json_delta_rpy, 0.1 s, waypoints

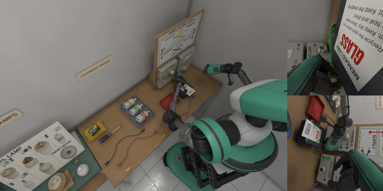R 510 -190 227, 65 -26 -71, 31 95 -6, 14, tips 15 26 125, 15 67 125, 6 43 74, -10 40 66, -21 39 59. L 652 -11 52, 60 25 -76, -35 94 4, 1, tips 17 -34 125, 16 -56 125, 7 -45 62, -10 -43 56, -22 -42 51. Base. Camera -44 505 1053, 53 -15 -84, -34 -94 -4

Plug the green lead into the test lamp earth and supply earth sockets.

{"right": {"position": {"x": 0.3, "y": 0.0, "z": 0.4}, "rotation": {"roll": -0.2, "pitch": 0.1, "yaw": 0.5}, "thumb": {"thumb_x": 0.1, "thumb_y": 0.0, "thumb_z": 0.0}, "index": {"index_x": 0.0, "index_y": 0.5, "index_z": 0.9}, "middle": {"middle_x": -0.5, "middle_y": 0.3, "middle_z": -1.6}, "ring": {"ring_x": -0.1, "ring_y": 0.1, "ring_z": -0.5}, "little": {"little_x": 0.6, "little_y": -0.3, "little_z": 0.1}}, "left": {"position": {"x": 3.2, "y": 3.1, "z": -2.0}, "rotation": {"roll": 0.4, "pitch": 0.2, "yaw": -0.6}, "grip": 0.00, "thumb": {"thumb_x": 2.1, "thumb_y": -20.3, "thumb_z": -7.3}, "index": {"index_x": 3.5, "index_y": 19.3, "index_z": -8.6}, "middle": {"middle_x": -0.1, "middle_y": -0.2, "middle_z": 0.9}, "ring": {"ring_x": -0.1, "ring_y": -0.2, "ring_z": -0.1}, "little": {"little_x": 0.4, "little_y": 0.0, "little_z": -0.1}}, "base": {"forward": 0.4, "left": 0.1, "turn_left": 0.1}}
